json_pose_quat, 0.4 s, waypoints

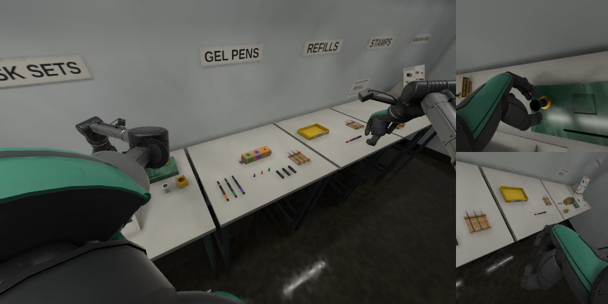R 728 -93 268, 0 -1 -100, 100 9 0, 26, tips 16 19 107, 16 76 108, 6 43 75, -10 40 66, -22 39 60. L 208 764 98, 1 -34 -94, 3 -94 34, 34, tips 15 -22 125, 24 -71 126, 6 -71 125, -10 -40 66, -21 -39 60. Base. Head 35 38. Camera 84 50 581, 63 45 -63, 57 -82 -2
{"right": {"position": [0.728, -0.093, 0.268], "rotation": [0.002, 0.675, 0.738, -0.004], "gripper": 0.026, "thumb": [0.016, 0.019, 0.107], "index": [0.016, 0.076, 0.108], "middle": [0.006, 0.043, 0.075], "ring": [-0.010, 0.040, 0.066], "little": [-0.022, 0.039, 0.060]}, "left": {"position": [0.208, 0.764, 0.098], "rotation": [0.174, 0.985, 0.014, 0.002], "gripper": 0.034, "thumb": [0.015, -0.022, 0.125], "index": [0.024, -0.071, 0.126], "middle": [0.006, -0.071, 0.125], "ring": [-0.010, -0.040, 0.066], "little": [-0.021, -0.039, 0.060]}, "base": [0.000, 0.000, 0.000], "head": [0.611, 0.656]}

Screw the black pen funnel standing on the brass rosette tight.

{"right": {"position": [0.727, -0.092, 0.267], "rotation": [0.001, 0.673, 0.740, -0.003], "gripper": 0.027, "thumb": [0.016, 0.018, 0.107], "middle": [0.006, 0.043, 0.074], "little": [-0.021, 0.039, 0.060]}, "left": {"position": [0.207, 0.763, 0.098], "rotation": [0.155, 0.891, 0.421, 0.071], "gripper": 0.035, "index": [0.024, -0.072, 0.125], "ring": [-0.010, -0.040, 0.065], "little": [-0.021, -0.039, 0.059]}, "head": [0.611, 0.643]}
